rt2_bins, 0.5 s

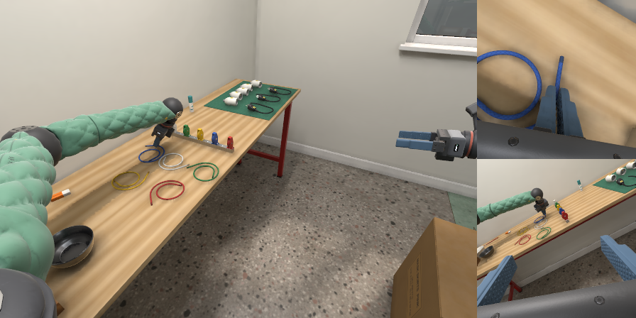R 860 -89 1065, 10 97 -20, 96 -15 -24, 110. L 803 816 823, -16 48 -86, 95 31 0, 4. Camera 142 45 1405, 72 38 -58, 46 -89 0

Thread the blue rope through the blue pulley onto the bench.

0 128 128 128 128 128 128 0 118 116 207 135 128 75 254
